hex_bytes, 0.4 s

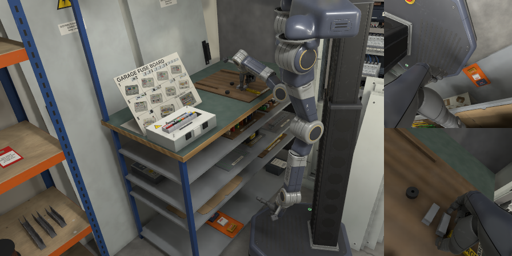R 227 730 1692, -9 99 6, 56 0 83, 36, tips 15 12 124, 15 82 126, 6 43 74, -10 40 66, -21 39 59. L 232 1104 1115, -59 38 72, -49 -87 5, 96, tips 15 12 123, 21 -106 124, 4 -106 125, -13 -107 122, -28 -104 102. Base. Camera 1616, -5 50 87, 99 10 0

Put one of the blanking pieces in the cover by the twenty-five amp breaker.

8028067FE800800800B737FF8468008007BA804800800800800800800800800800800800800800800800000800800800800800800800800800800800800800800800800800800
